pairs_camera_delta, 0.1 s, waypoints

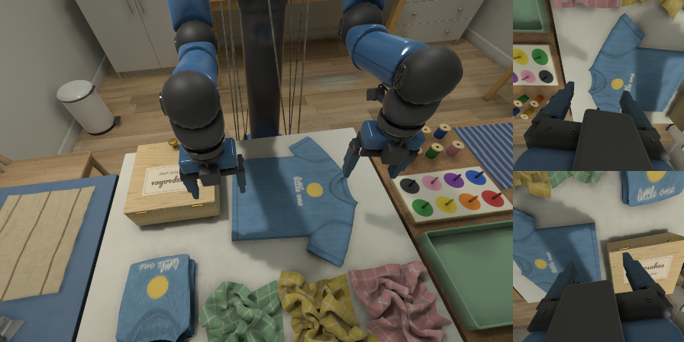R -79 35 498, 3 58 81, -99 13 -5, 87. L 245 -2 511, 4 58 81, -100 -2 6, 87. Base. Camera 609, -4 -58 -81

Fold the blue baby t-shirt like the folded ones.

R: position x=+3 y=+2 z=+5 rotation rx=-0.2 ry=-3.0 rz=-4.2 grip=-4 | L: position x=+0 y=+4 z=+4 rotation rx=+0.2 ry=+3.1 rz=+4.3 grip=-4 | base forward=+0 left=+0 turn_left=+0.0
